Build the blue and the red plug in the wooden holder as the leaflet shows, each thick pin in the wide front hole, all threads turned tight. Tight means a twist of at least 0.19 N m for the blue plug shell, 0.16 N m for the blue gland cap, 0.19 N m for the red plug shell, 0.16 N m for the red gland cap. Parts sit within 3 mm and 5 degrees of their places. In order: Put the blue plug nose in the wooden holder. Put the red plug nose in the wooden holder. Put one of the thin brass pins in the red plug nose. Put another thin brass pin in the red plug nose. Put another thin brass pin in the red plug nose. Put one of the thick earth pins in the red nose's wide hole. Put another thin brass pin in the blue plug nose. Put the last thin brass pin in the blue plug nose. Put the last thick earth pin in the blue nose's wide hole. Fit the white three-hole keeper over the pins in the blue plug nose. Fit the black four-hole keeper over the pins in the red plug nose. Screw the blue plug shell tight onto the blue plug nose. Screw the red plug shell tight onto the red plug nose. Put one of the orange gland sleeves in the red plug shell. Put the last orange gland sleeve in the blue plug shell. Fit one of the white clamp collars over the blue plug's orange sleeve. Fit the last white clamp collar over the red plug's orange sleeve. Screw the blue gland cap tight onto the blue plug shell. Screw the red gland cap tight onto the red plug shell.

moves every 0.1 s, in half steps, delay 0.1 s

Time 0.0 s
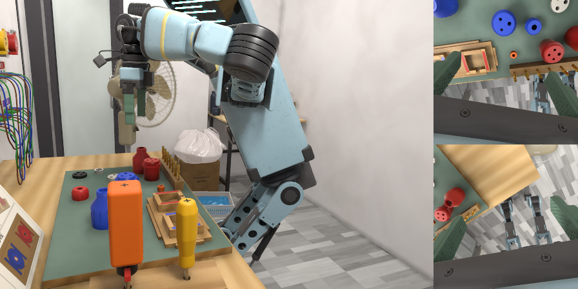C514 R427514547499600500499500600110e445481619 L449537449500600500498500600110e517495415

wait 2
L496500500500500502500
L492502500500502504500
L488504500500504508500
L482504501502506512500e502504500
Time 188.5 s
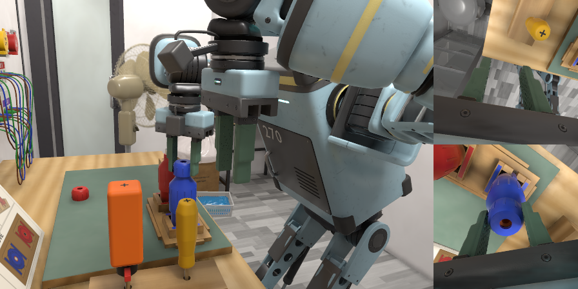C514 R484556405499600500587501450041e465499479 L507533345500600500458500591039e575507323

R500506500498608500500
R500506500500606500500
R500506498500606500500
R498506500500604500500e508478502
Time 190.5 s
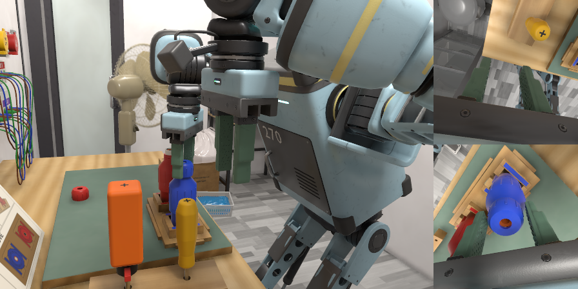C514 R484556405500600500484500401050e468493479 L507533344500600500458500591039e575507323

R500502500500392500500
R500500500498394500500
R500500500500392500500e494514500
R500500500500392500500
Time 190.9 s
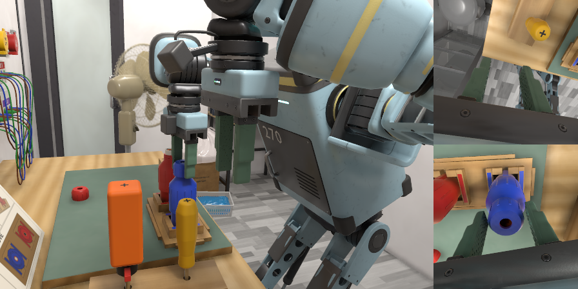C514 R484556405499600500561500421050e466497479 L507533344500600500458500591039e575507323

R502500498500392500500
R500502500500392500500
R500500500500392500500
R500500500500394500500
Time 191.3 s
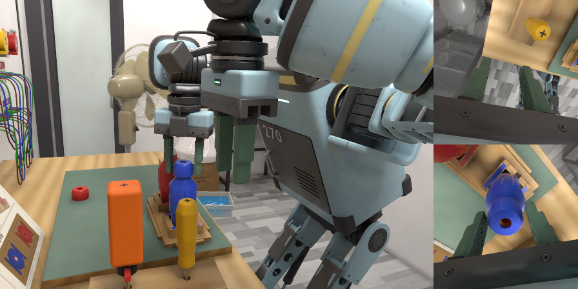C514 R484556405499600500600501501050e465502479 L507533344500600500458500591039e575507323

R502500500500392500500
R500500500500392500500
R500502500500392500500e498508500
R500500500500392500500
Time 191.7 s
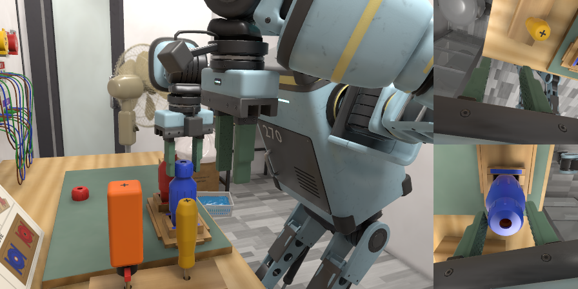C514 R484556405499600500567500574050e464505479 L507533344500600500458500591039e575507323

R500498500500392500500
R500500500500392500500
R500502500500392500500
R500500500500400500500
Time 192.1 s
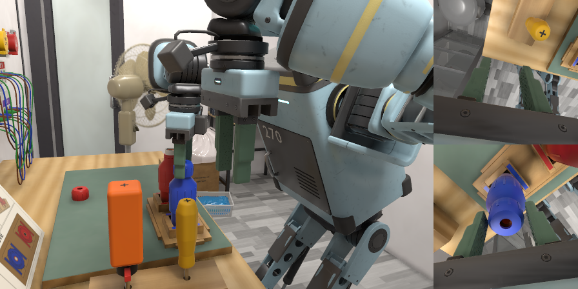C514 R484556405499600500502500600050e464506479 L507533344500600500458500591039e575507323

R500500500500438500500
R500500500500478500500
hold
R500500500500500500487
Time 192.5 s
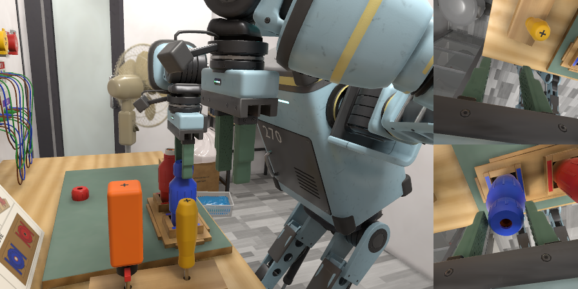C514 R484556405499600500464500593050e464508479 L507533344500600500458500591039e575507323

hold
hold
hold
R500500500500504500500
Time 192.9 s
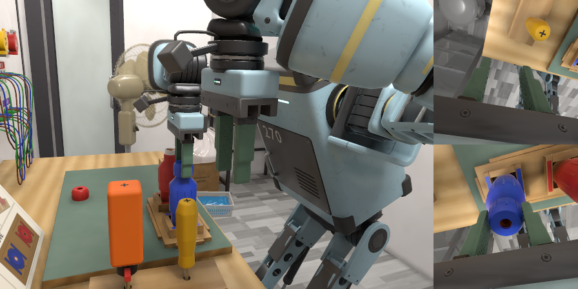C514 R484556405499600500464500593041e464508479 L507533344500600500458500591039e575507323

R500504500500516500495
R500506500500536500500
R500508500500568500500
R500508500502594500500e502488502
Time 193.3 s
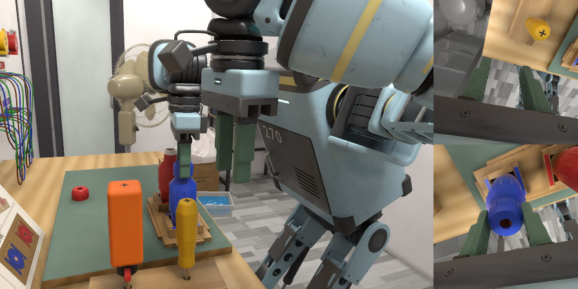C514 R484556405499600499484500599041e464508479 L507533345500600500458500591039e575507323

R500508500502604500500
R500508500500608500500
R500508500500610500500
R500508500500610500500
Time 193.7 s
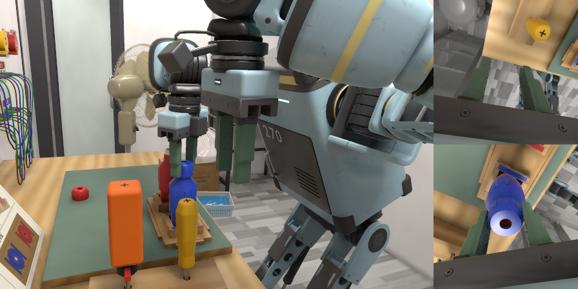C514 R484556405499600500559501581041e464505479 L507533345500600500458500591039e575507323

R500506500500608500500
R500506500500610498500
R500506500500610498500
R500506500500608500500e504486498
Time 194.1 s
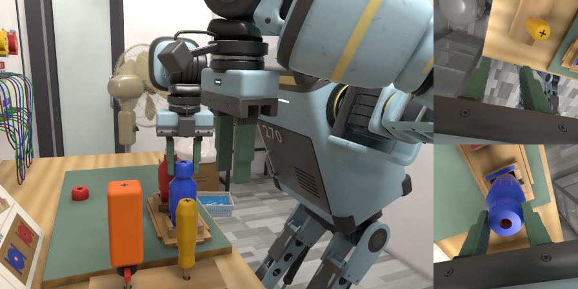C514 R484556405499600500600501502041e465502479 L507533344500600500458500591039e575507323

R500506498500608500500
R500506500500608500500
R500506500500610500500
R500506500500610500500
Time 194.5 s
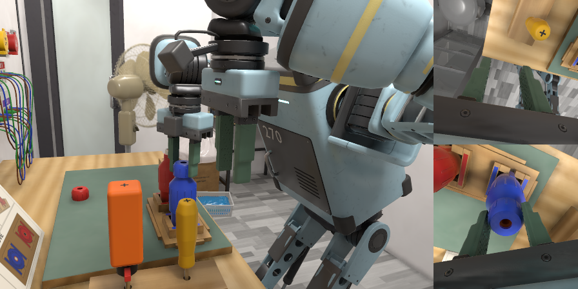C514 R484556405499600500577501436041e465500479 L507533345500600500458500591039e575507323

R500506500500608500500e506480502
R500506500500608500500
R500506500500610500500
R500506500500610500500
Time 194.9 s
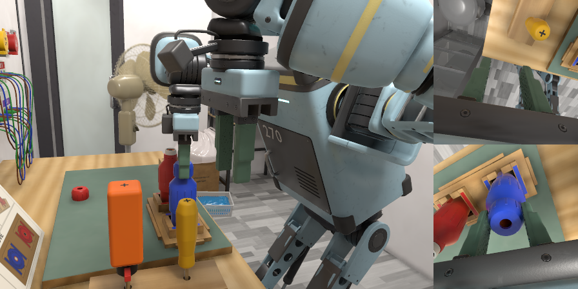C514 R484556405499600500505500400041e467495479 L507533345500600500458500591039e575507323

R500506500500610500500
R498506500500602500500
R498506500500564500500
R500504500500526500500
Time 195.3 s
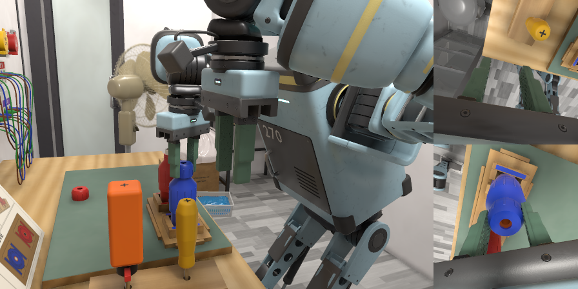C514 R484556405499600500436500423040e468492479 L507533345500600500458500591039e575507323

hold
hold
R500502500500500500500
R500502500500496500500
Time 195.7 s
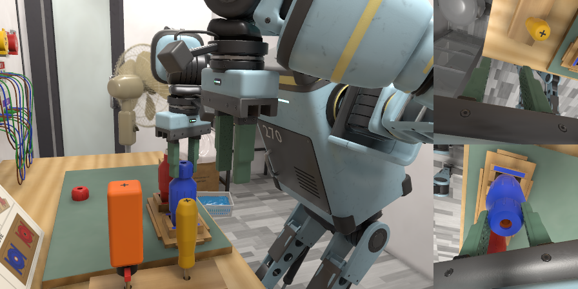C514 R484556405499600500433500425040e468491479 L507533344500600500458500591039e575507323

R498500500500492500500
R498500500500490500512
hold
R500500500500498500500
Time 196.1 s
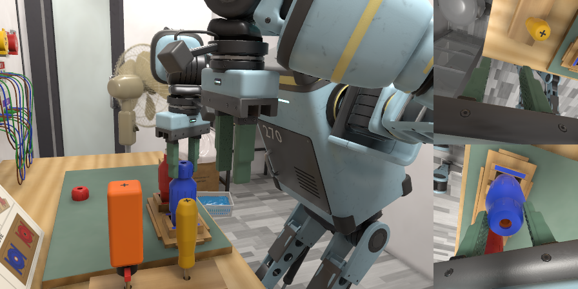C514 R484556405499600500438500422052e468491479 L507533344500600500458500591039e575507323

hold
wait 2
R500480500500500500508
R496458500500498500500
R480448509500490500500
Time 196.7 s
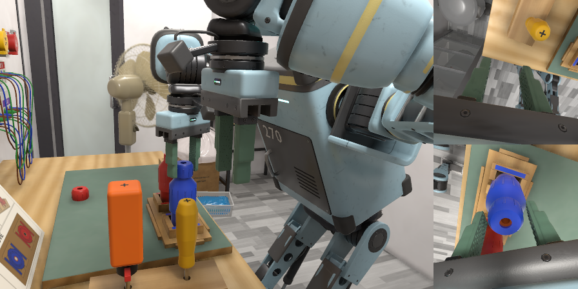C514 R484553405499600500438500421060e469489480 L507533344500600500458500591039e575507323

R463456520500478500500
R441480530500452500500
R425504537500426500500
R420520539500416500500
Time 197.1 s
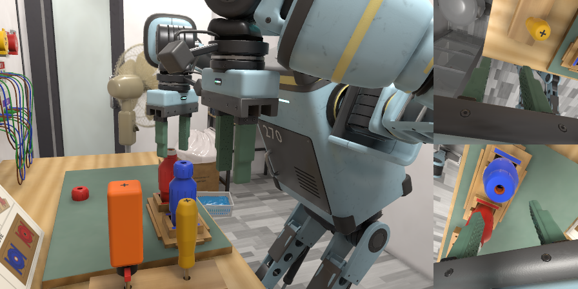C514 R474546410499600500462500407060e464491487 L507533344500600500458500591039e575507323

R420522539500414500500
R422522539500414500500
R420524539500412500500e478526539
R422526539500414502500
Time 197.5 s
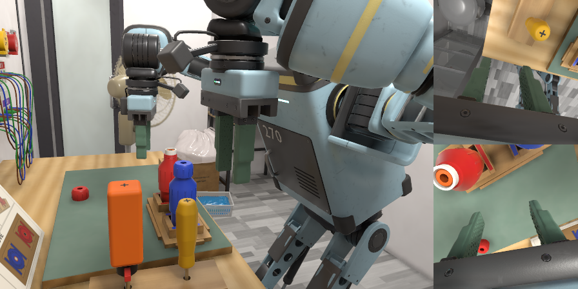C514 R456551419500600500526500403060e458498497 L507533344500600500458500591039e575507323

R422528539500412502500
R422530539500412500500
R423532537500414500500
R425536537500412500500
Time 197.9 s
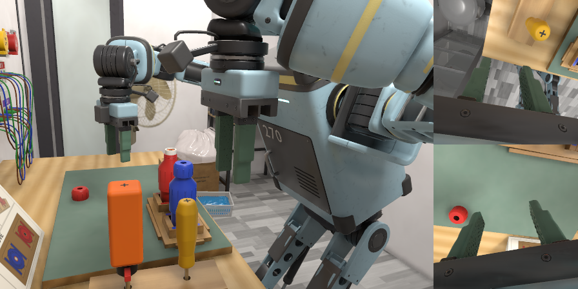C514 R439557428500600500580500440060e454505503 L507533344500600500458500591039e575507323

R427538537500412502500
R427540535500412502500
R429546535500414500500
R435554533500414500500
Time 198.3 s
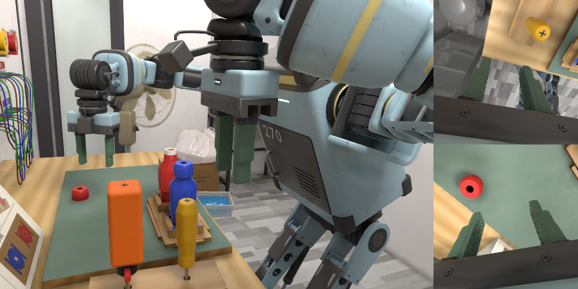C514 R425565435500600500600500493060e453510506 L507533344500600500458500591039e575507323

R445558528500420500500
R463556518500442502500
R480546509500466502500
R494526504
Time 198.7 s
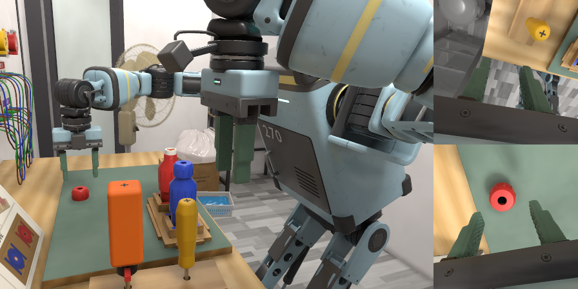C514 R413577441500600500588500547060e452518506 L507533344500600500458500591039e575507323

R498506500500496500500
hold
hold
R502520498
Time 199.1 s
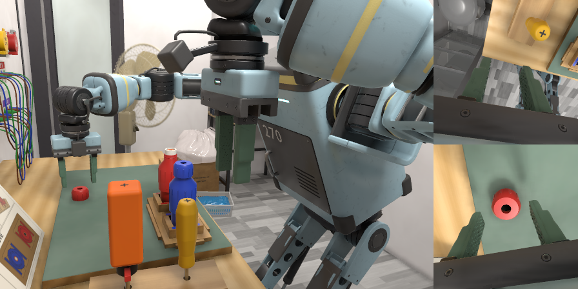C514 R412580441500600500585500553060e452519506 L507533344500600500458500591039e575507323

R502540498
R502546500
R500536500
R500522500
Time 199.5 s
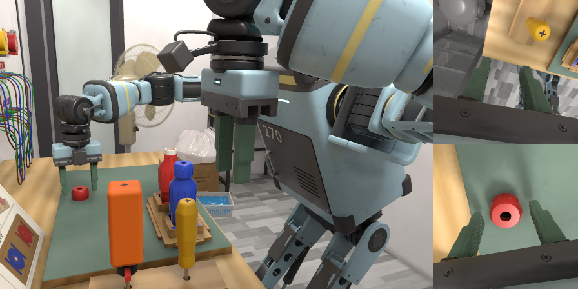C514 R412587441500600500585500553060e452523505 L507533344500600500458500591039e575507323

R500506500
hold
R500500500500500500477
R500500500
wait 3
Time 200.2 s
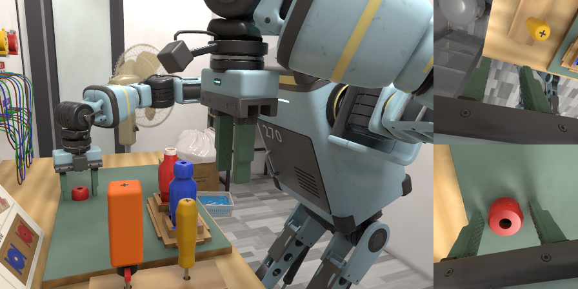C514 R412590441500600500585500553060e453524505 L507533344500600500458500591039e575507323

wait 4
R500500500500500500496
hold
hold
R502478500500492500500
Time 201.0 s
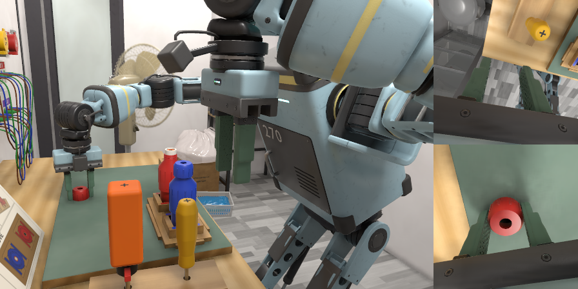C514 R412590441500600500585500553040e453524505 L507533344500600500458500591039e575507323

R506452500500478500500
R518428497500452500500
R534420495500428500500e497452518
R546418494500416500500e499448522
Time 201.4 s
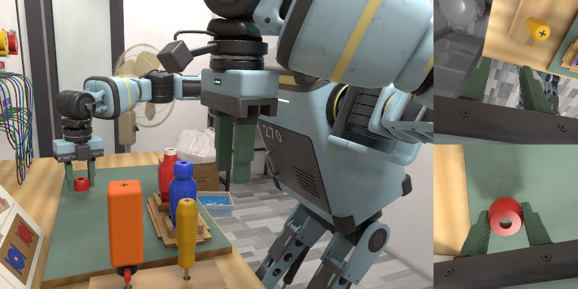C514 R415578440499600500567500574040e452516508 L507533344500600500458500591039e575507323

R556424494500412498500
R566428491500410498500
R572438491502412500500
R576442489500414500500
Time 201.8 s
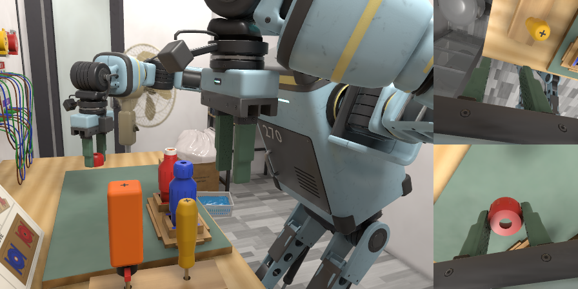C514 R428562439499600500507500600040e452508512 L507533344500600500458500591039e575507323

R580446489500412498500
R582452491502412498500
R586458488502412500500
R588464486500412500500
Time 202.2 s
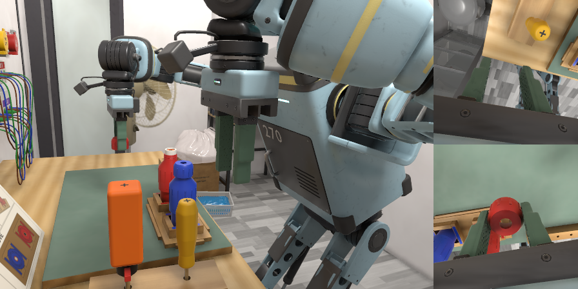C514 R444552437499600500450500587040e453505513 L507533344500600500458500591039e575507323

R590470488500412498500e505482486
R590482488500414498500
R588494488500420500500
R564514491500444500500
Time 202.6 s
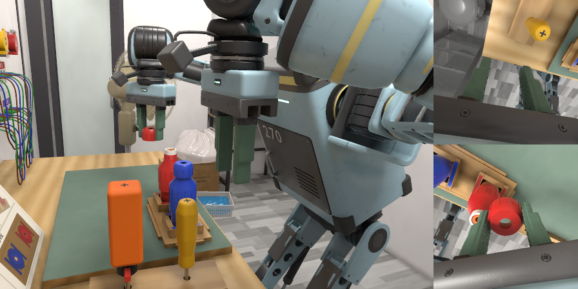C514 R466545434499600500404499529040e454502508 L507533344500600500458500591039e575507323

R536528495500468498500
R516520497500486498500
hold
R500500500
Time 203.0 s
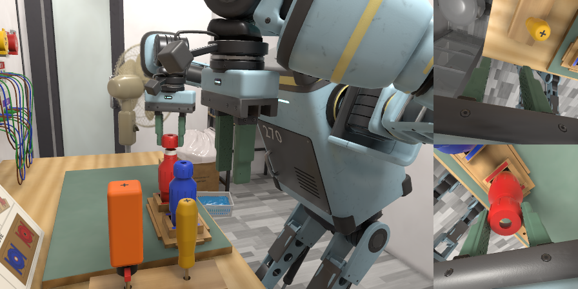C514 R473549433500600500400500507040e454504506 L507533344500600500458500591039e575507323

hold
R498502500
R498508502
R500514502
R500518502
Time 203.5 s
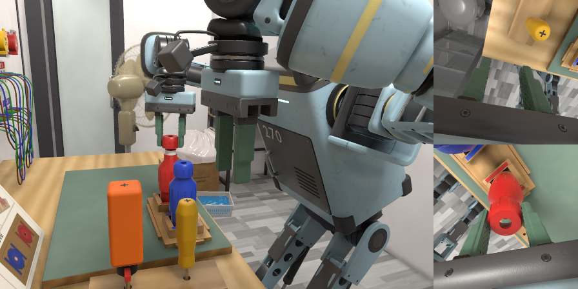C514 R473550433499600500400499508040e453504507 L507533344500600500458500591039e575507323

R500522500
R500524500
R500520500
R500512500
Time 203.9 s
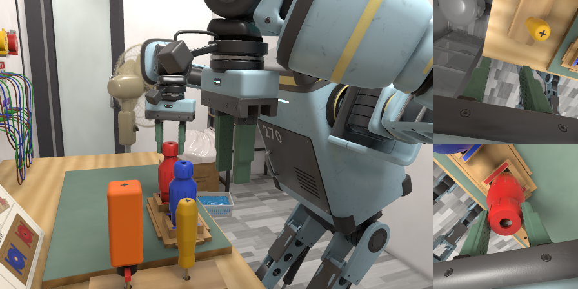C514 R473554433499600500400499508040e453507507 L507533344500600500458500591039e575507323

hold
hold
R500508500500544500500e500496502
R500508500500590500500e502488500
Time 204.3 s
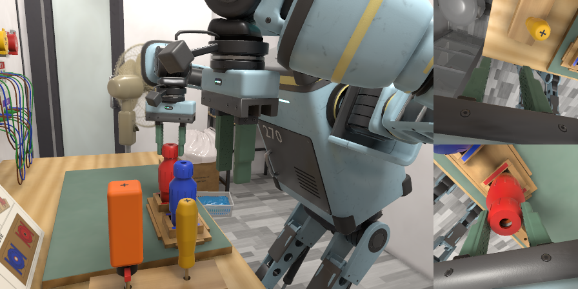C514 R473555433499600500400499508040e453507507 L507533345500600500458500591039e575507323

R500508500500606498500e502486502
R498508500500608498500
R498508500500608500500
R498508500500610500500
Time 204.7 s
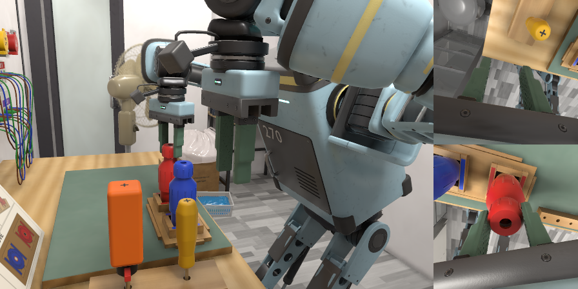C514 R473555433499600500439500579040e454504507 L507533344500600500458500591039e575507323

R500508502500610500500
R498508502500610500500e502486504
R498508502500608500500e504480502
R498508502500608500500
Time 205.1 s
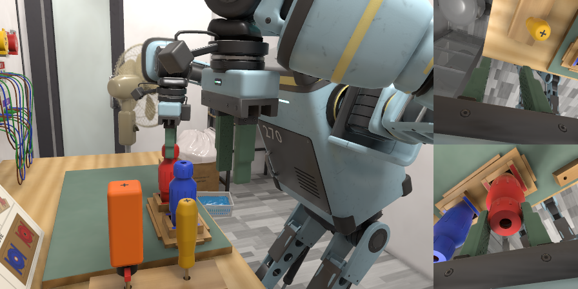C514 R473555433499600500506500600040e454501507 L507533344500600500458500591039e575507323

R498508502500608500500
R498508502500608500500
R498508502500608500500e506480500
R498508502502608500500
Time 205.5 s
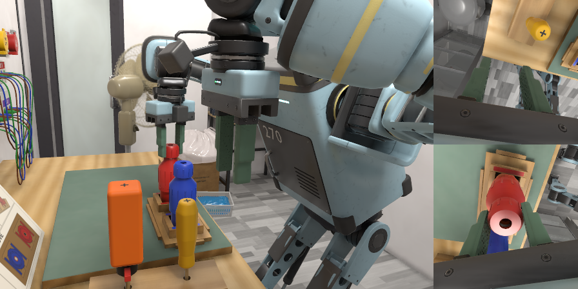C514 R473555433499600499577501564040e455498508 L507533344500600500458500591039e575507323

R500508502502608500500
R500508502500608500500
R500506502500610500500e508478498
R498506502502610500500
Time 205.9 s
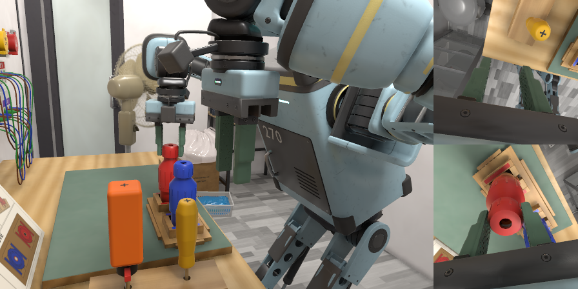C514 R473555433499600499599501489040e456494508 L507533344500600500458500591039e575507323

R500506502502608500500
R500506502500608500500
R500506502500610500500e512472498
R500506502502610500500
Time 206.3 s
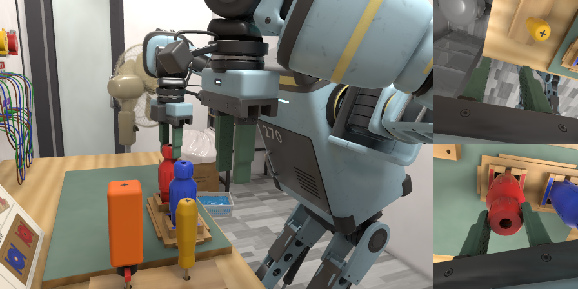C514 R473555433499600499560500420040e458489508 L507533344500600500458500591039e575507323

R500506502502608500500
R500506502500608500500
R500506502500610500500
R500506502502608500500e518470491
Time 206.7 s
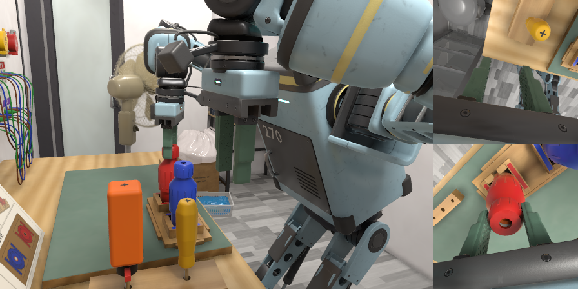C514 R473555433499600499482499402040e460483507 L507533344500600500458500591039e575507323

R500506502502608500500
R500506502502602500500
R500506502500564500500
hold
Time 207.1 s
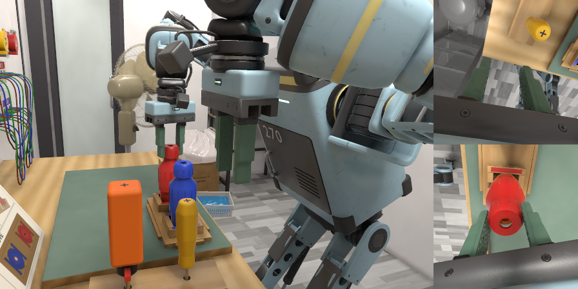C514 R473555433499600500417499444040e464477506 L507533344500600500458500591039e575507323

R500504502502504500500
hold
hold
R500502502500500500510
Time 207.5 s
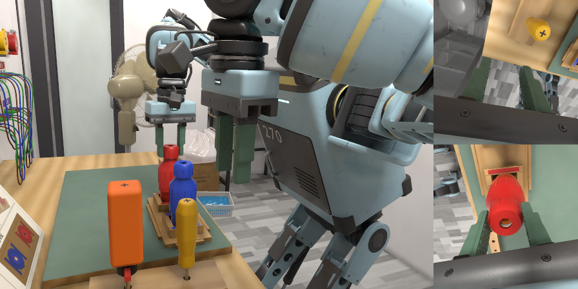C514 R473555433499600500412499453040e465476505 L507533344500600500458500591039e575507323

R500502502500492500500
R500500500502454500500
R500498498502414500500
R500500500500396500500
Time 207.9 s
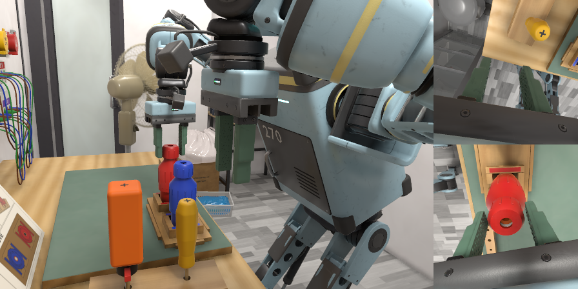C514 R473555433499600500420500440050e464477506 L507533345500600500458500591039e575507323

R500500500500394500500e486524505
R500500500500392500500
R500500500500392500500
R500500500500392500500
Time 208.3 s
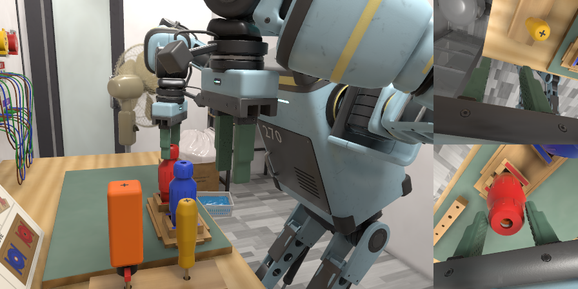C514 R473555433499600500498500400050e459485507 L507533344500600500458500591039e575507323

R500500500500392500500e490522502
R500502500500392500500
R500500500500394500500
R500500500500392500500
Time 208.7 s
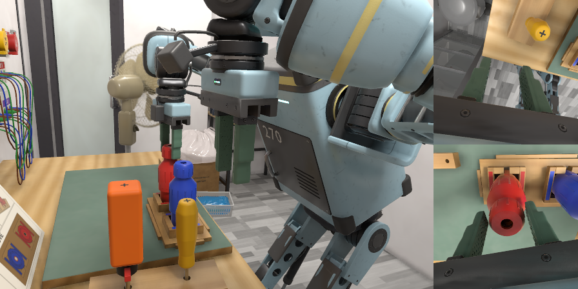C514 R473555433499600500564501424050e458489507 L507533344500600500458500591039e575507323

R500500500500392500500e492522500
R500502500500392500500
R500502500500392500500e494518500
R500502500500392500500
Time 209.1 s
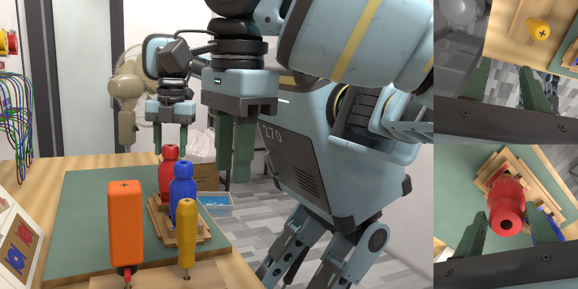C514 R473555433499600500600501495050e456495508 L507533344500600500458500591039e575507323

R500498500500392500500
R500500500500392500500
R500500500500392500500e496514500
R500502500500392500500
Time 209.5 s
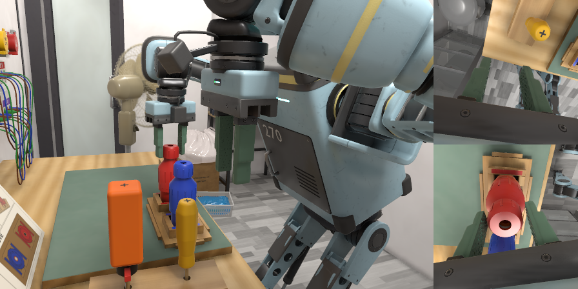C514 R473555433499600500564501577050e454500508 L507533344500600500458500591039e575507323

R500500500500392500500
R500498500500392500500
R500500500502400500500e498512498
R500500500502438500500
